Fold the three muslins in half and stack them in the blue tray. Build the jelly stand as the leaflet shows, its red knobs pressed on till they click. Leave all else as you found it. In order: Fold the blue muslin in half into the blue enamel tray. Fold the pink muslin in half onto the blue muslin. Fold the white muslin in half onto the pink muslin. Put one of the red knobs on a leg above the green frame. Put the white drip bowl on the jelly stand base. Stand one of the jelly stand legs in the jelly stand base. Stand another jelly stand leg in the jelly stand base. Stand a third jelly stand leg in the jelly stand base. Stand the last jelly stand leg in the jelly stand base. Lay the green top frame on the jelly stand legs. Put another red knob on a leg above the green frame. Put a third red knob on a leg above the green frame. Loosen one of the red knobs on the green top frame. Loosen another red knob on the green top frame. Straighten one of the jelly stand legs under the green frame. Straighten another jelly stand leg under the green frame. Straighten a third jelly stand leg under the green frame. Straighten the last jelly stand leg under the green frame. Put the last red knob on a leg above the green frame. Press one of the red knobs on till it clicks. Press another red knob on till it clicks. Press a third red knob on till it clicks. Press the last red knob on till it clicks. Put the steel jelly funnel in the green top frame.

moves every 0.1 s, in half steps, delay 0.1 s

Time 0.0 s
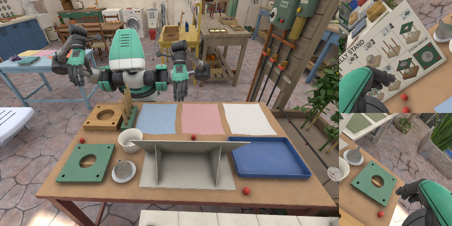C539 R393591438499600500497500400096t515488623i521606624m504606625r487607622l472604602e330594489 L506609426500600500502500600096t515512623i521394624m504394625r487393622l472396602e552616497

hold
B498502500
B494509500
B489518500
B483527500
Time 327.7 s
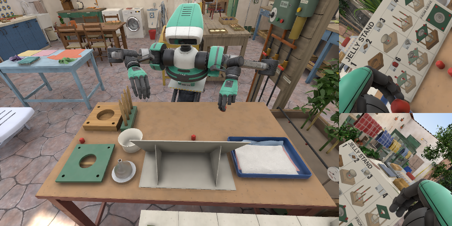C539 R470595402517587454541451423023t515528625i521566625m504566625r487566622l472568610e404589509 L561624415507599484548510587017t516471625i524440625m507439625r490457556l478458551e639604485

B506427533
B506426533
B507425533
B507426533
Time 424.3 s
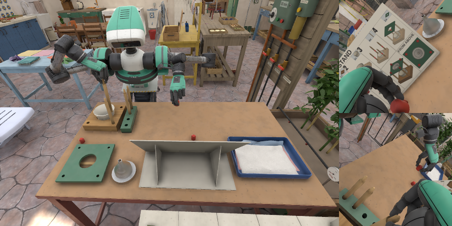C539 R410596438500600499599500516001t515535624i516557626m506544566r490542559l478541553e332598470 L506624426511599487522510597017t515471624i524440625m506439625r490457556l478458551e563604515

R439500491i501495498
R441500491i501494498
R441500491
R441502491
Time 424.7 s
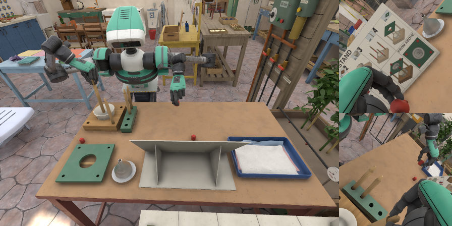C539 R398596436500600499599500516001t515535624i516557625m506544566r490542559l478541553e327600474 L506624426511599487522510597017t515471624i524440625m506439625r490457556l478458551e563604515

R440502489
R440502489
R440504489e481500522
R440508489
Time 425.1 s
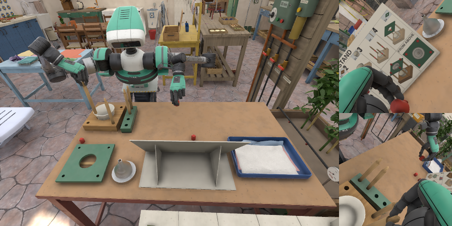C539 R386596434500600499599500516001t515535624i516557625m506544566r490542559l478541553e323601478 L506624426511599487522510597017t515471624i524440625m506439625r490457556l478458551e563604515

R441516491
R445524491502500499500
R459532492
R477536496
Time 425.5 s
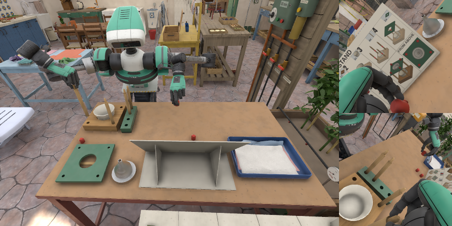C539 R374600432501600500599500516001t515535624i516557625m506544566r490542559l478541553e320603483 L506624426511599487522510597017t515471624i524440625m506439625r490457556l478458551e563604515

R491534499
R498528501
R501520502
hold
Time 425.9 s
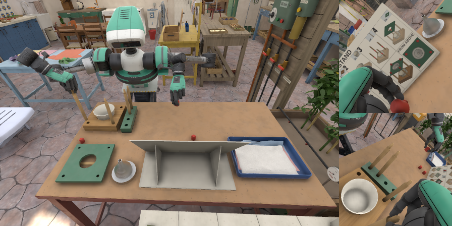C539 R372606432500600500599500516001t515535624i516557625m506544566r490542559l478541553e318605485 L506624426511599487522510597017t515471624i524440625m506439625r490457556l478458551e563604515

hold
R500498500
hold
hold
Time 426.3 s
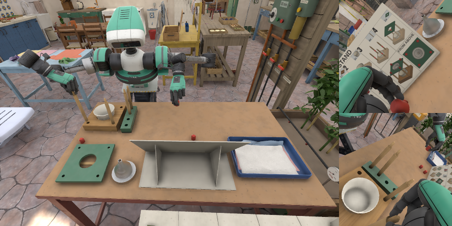C539 R372607432500600500599500516001t515535624i516557625m506544566r490542559l478541553e318606485 L506624426511599487522510597017t515471624i524440625m506439625r490457556l478458551e563604515

R500502500
R500504500
R500508500
R499510498499500498500
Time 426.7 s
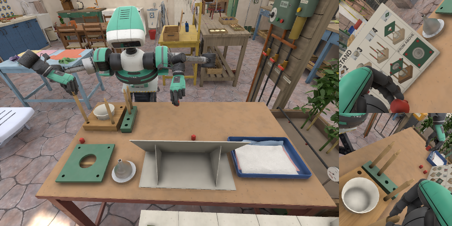C539 R372608431500600500599500516001t515535624i516557625m506544566r490542559l478541553e318606486 L506624426511599487522510597017t515471624i524440625m506439625r490457556l478458551e563604515

R499510498
R500506500
R500504500 Lt503479494i498510497m501510496
hold
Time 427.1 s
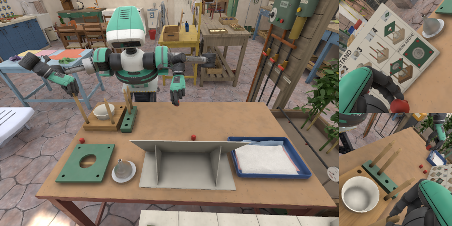C539 R372610431501600500599499516001t515535624i516557625m506544566r490542559l478541553e317607486 L506624426511599487522510597017t515471624i524440625m506439625r490457556l478458551e563604515

hold
R500498500
hold
hold
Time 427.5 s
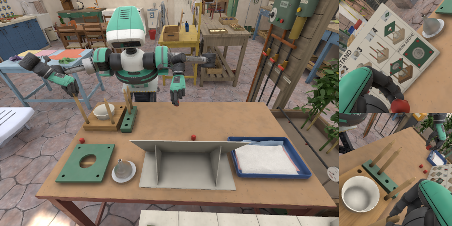C539 R372610431501600500599499516001t515535624i516557625m506544566r490542559l478541553e317607486 L506624426511599487522510597017t516471625i524440625m507439625r490457556l478458551e563604515

R503500501
R503502501
R501504502
R500506500
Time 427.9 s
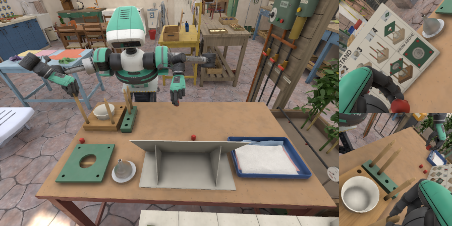C539 R372610431501600500599499516001t515535624i516557625m506544566r490542559l478541553e317607486 L506624426511599487522510597017t516471625i524440625m507439625r490457556l478458551e563604515

R500506500
R500506500
R499506503
R501506502
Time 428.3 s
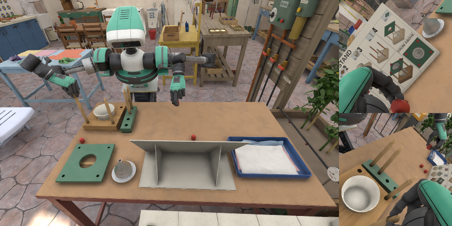C539 R372612431501600500599499516000t515535624i516557625m506544566r490542559l478541553e317607487 L506624426511599487522510597017t516471625i524440625m507439625r490457556l478458551e563604515

R500506500t501506498
Rt501508498i501494498m500500499r499500499
R500504500500500500500t501509498i501493498m500500498r499500498l500501499
Rt501510497i501491497r500501498
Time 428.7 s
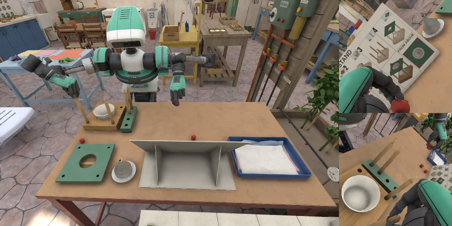C539 R372612431501600499599499516000t515536624i516557625m506544566r490542558l478541553e317608487 L506624426511599487522510597017t516471625i524440625m507439625r490457556l478458551e563604515

Rt501510497i501490497m500500498r500501498l500501498
R498504501t501513495i502487495
R497506499t502513495
R497508499t502514495i503486495
R497510499i502487495m500501499
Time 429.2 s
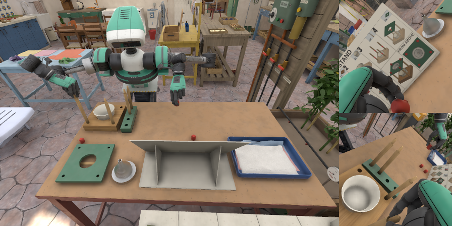C539 R372612431502600499599499516000t515536624i516556625m506545563r490543556l478542551e317608487 L506624426511599487522510597017t516471625i524440625m507439625r490457556l478458551e563604515

R496510501
R496512501
R497512499
R497514499
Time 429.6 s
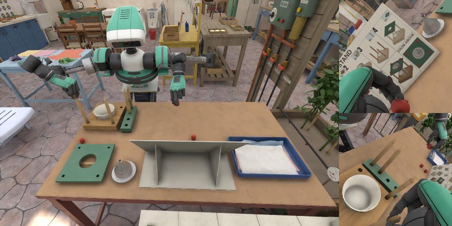C539 R372613431502600499599499516000t515536624i516556625m507546563r490543556l478542551e316608488 L507624426511599487522510597017t516471625i524440625m507439625r490457556l478458551e563604515

hold
hold
hold
R497512499
R497516499
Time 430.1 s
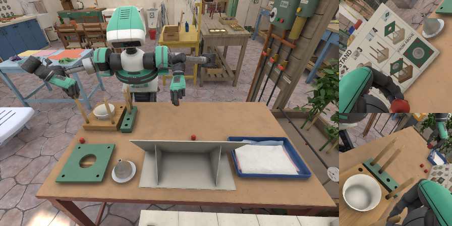C539 R372614431502600499599498516000t515536624i516556625m507546563r490543556l478542551e316608488 L507624426511599487522510597017t516471625i524440625m507439625r490457556l478458551e563604515

R499518498
R499518498
R497518499
R497520499
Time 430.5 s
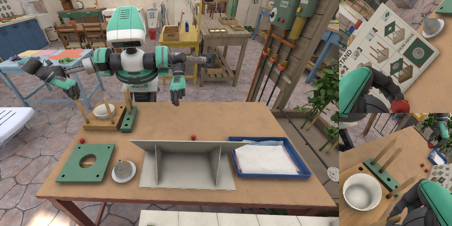C539 R372615431502600499599498516000t515536624i516556625m507546563r490543556l478542551e316609489 L507624426511599487522510597017t516471625i524440625m507439625r490457556l478458551e563604515

R497520499
R497520499
R499518498
R500518500
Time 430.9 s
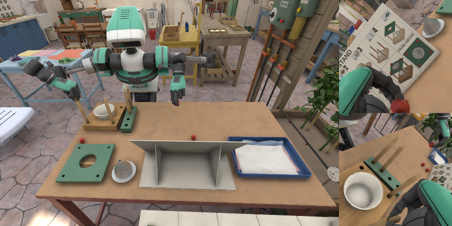C539 R372617431502600499599498516000t515536624i516556625m507546563r490543556l478542551e316609489 L507624426511599487522510597017t516471625i524440625m507439625r490457556l478458551e563604515

R500518500e495498508
R497518499
hold
R497512499
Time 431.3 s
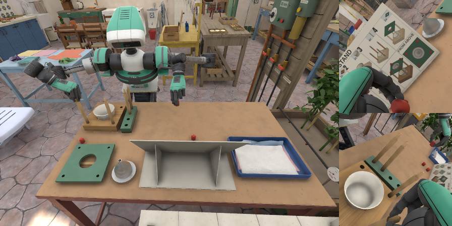C539 R372619431502600499599499516000t515536624i516556625m507546563r490543556l478542551e315609490 L507624426511599487522510597017t516471625i524440625m507439625r490457556l478458551e563605515

hold
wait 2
R499512498
R499514498
R497516499
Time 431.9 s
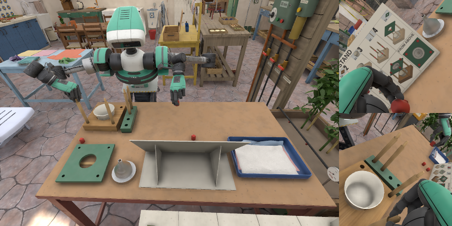C539 R372619431502600499599498516000t515536624i516556625m507546563r490543556l478542551e315609490 L507623426511599487522510597017t516471625i524440625m507439625r490457556l478458551e563605515

R497516499
R497516499
R497518499
hold
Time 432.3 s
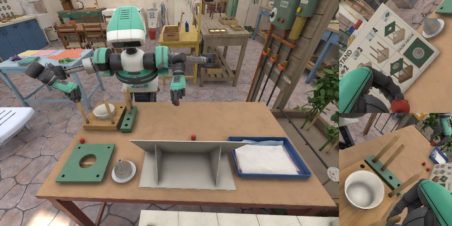C539 R372620431502600499599498516000t515536624i516555624m507546563r490543556l478542551e315609491 L507623426511599487522510597017t516471625i524440625m507439625r490457556l478458551e563605515

hold
R497520497
R497522497
R497524497
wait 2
R497516499t500507498i501494498
R500508500t499500500i500500501 Lt503479492i498509497m498510496
R500502500t500499500i500501500
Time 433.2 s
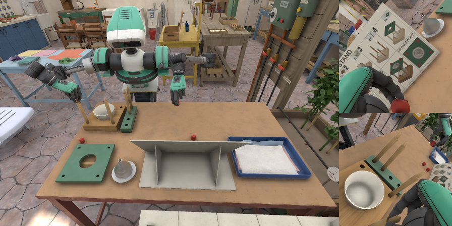C539 R372620431502600499599498516000t515535624i516555625m507546563r490543556l478542551e315609491 L507624426511599487522510597017t516471625i524440625m507439625r490457556l478458551e563605515

R500498500t500499500i500502500
R498498501t501499499i500502499
R498496501t500498500i499502500
Rt500494500i499508500m500498503r500499502l501498502
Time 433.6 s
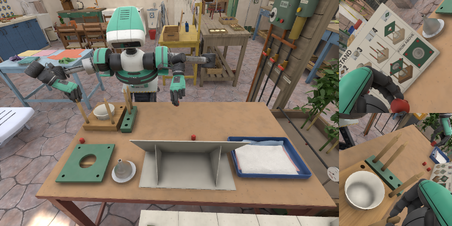C539 R372619431501600499599499516004t516533624i516558625m507545563r490543556l478542551e315609490 L506623426511599487522510597016t517470624i524439626m506439625r490457556l478458551e563605515

Ri499508501m500499503r500497504l500499503 Lt500480493
Rm500500505r500498506l501498506
Rm500500504r500499503l500500504
Rm500498505r500500502l500500502
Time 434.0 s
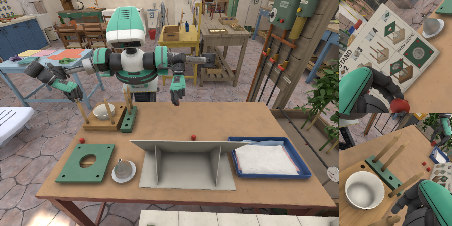C539 R372619431501600499599499516013t515527624i515566625m507544567r490540561l478540556e315609490 L506623426511599487522510597016t517470624i524439626m506438625r490457556l478458551e563605515

R500494500m500498505r500500502l500500502
R500482500
R503468501r500500502
R507456502m500501502r500500502l501500501
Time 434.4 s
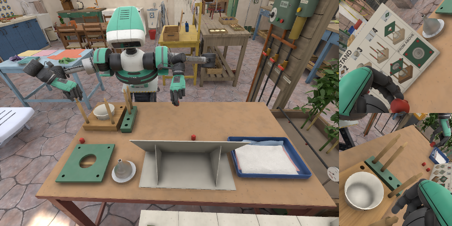C539 R372617431501600499599499516012t515527624i515566626m507542572r490540564l478540558e315609490 L506623426511599487522510597016t517470624i524439626m506438625r490457556l478458551e563605515

R519452505501500502500r500500502
R539456513
R557470521r500500501l500499501
R566486526501500502500e512490482
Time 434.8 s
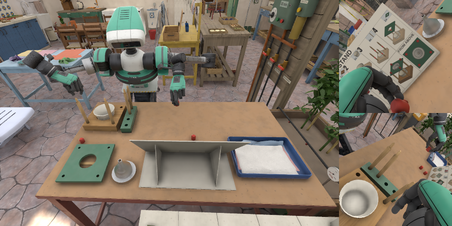C539 R379607434500600500599500516013t515527624i515566626m507543574r490540566l479539559e319606484 L506624426511599487522510597016t517470624i524439626m506438625r490457556l478458551e563605515

R568498527e511494485 Lt500480494
R573500528e511496485
R575500527
R577500528
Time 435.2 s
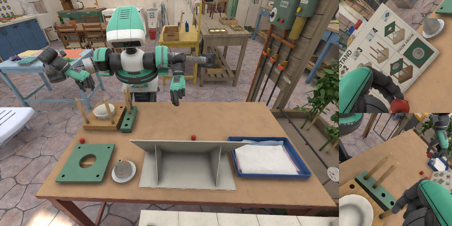C539 R393607440499600500599500516013t515527624i515566626m507543574r490540566l479539560e321605481 L506623426511599487522510597017t516471624i523439626m506438625r490457556l478458551e563604515

R579502527
R580500529
R580500529
R577500528497500499500e528488472
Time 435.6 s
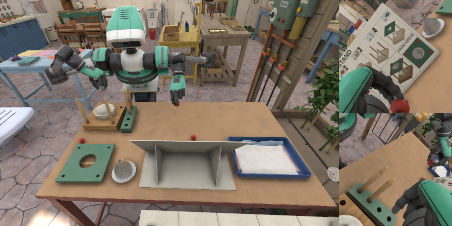C539 R409607445499600501599500516013t515527624i515566626m507543574r490540566l479539560e327605474 L506624426511599487522510597017t516471624i523439626m506438625r490457556l478458551e563604515

R577500528
R575500527
R572508526
R571524524
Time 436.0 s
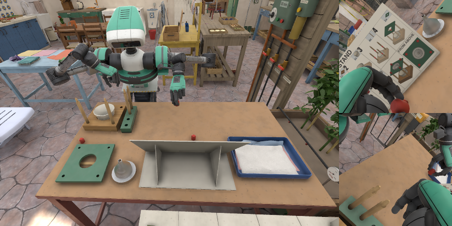C539 R425608451499600500599501516013t515527624i515566626m507543574r490540566l479539560e334602468 L506624426511599487522510597017t516471624i523439626m506438625r490457556l478458551e563604515

R558538518
R532546511
R508544503e491516505 Lt500480493
R498540501
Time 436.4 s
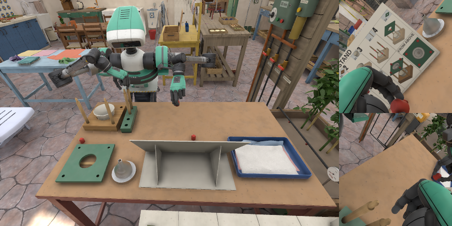C539 R433615453500600500599500516013t515527624i515566626m507543574r490540566l479539560e337604465 L507624426511599487522510597017t516471624i523439626m506438625r490457556l478458551e563604515

R498528501
hold
hold
hold
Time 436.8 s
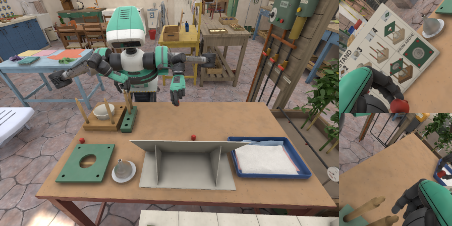C539 R432620453500600500599500516013t515527624i515566626m507543574r490540566l479539560e336607467 L506624426511599487522510597017t515470624i523439625m506438626r490457556l478458551e563604515

hold
Rt500502500i500497500
Rt499504500i500495500
R499500503t500504500i501494500
Rt500504500i501494500
Rt500503500i500494500
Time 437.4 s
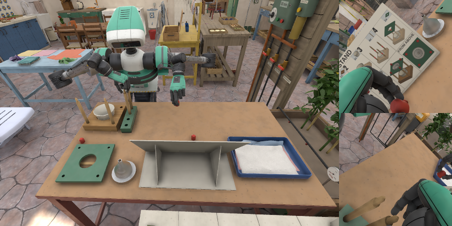C539 R432620454500600500599500516006t515531624i516561626m507543574r490540566l479539560e335607467 L506624426511599487522510597017t515470624i523439625m506438626r490457556l478458551e563604515

R500500500t500503500i500494500
Rt500503500i501494500
Rt500499500i501496499
Rt500504499i501494498r500500499l500500499
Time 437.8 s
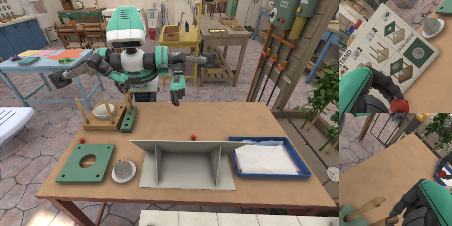C539 R432620454500600500599500516002t515533624i516556626m507543574r490540566l479539560e335607467 L506624426511599487522510597017t515470624i523439625m506438626r490457556l478458551e563604515

Rt501510497i501491496m500500497r500500497l501500497
Rt501513496i501490496
Rm500500497r500500497l501501497
Ri502489496m500500497r500500497l501501497
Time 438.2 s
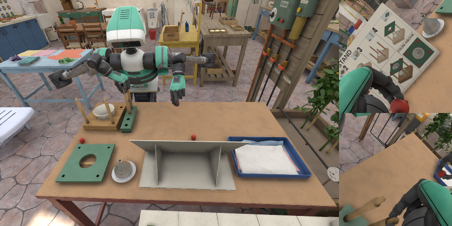C539 R432620453500600500599500516000t515534624i516554625m507543571r490540563l479539557e335607467 L506624426511599487522510597017t515470624i523439625m506438626r490457556l478458551e563604515

Rt502512497m500500497
Rm500500497r500500497l500500498
hold
Rm500500497r500501497l500500498
